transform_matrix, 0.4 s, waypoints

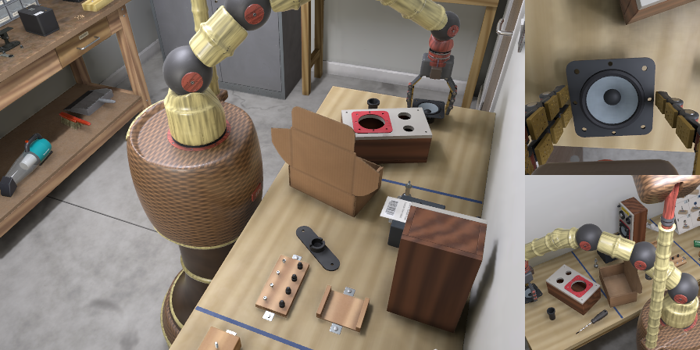R 604 508 53, 0 -1 -100, -99 -11 0, 107. Base. Camera 692 -876 935, -35 66 -66, 91 41 -7
matrix: 0.106 -0.994 -0.003 0.604 -0.994 -0.106 -0.013 0.508 0.012 0.004 -1.000 0.053; gripper: 0.107
base: 0.000 0.000 0.000

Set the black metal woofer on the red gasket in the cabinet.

matrix: 0.106 -0.994 -0.002 0.604 -0.994 -0.106 -0.011 0.508 0.011 0.003 -1.000 0.053; gripper: 0.093
